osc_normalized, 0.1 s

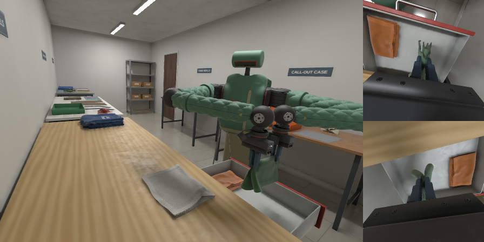R 744 179 932, 0 0 -100, -47 -88 0, 10. L 598 258 930, 0 -1 -100, 47 88 -1, 11. Base. Camera 1466 208 1264, -86 -45 -24, -48 88 6

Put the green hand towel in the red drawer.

[0.011, 0.078, -0.071, 0.000, 0.000, 0.000, 0.90, 0.013, 0.081, -0.066, 0.000, 0.000, 0.000, 0.87, 0.000, 0.000, 0.000]
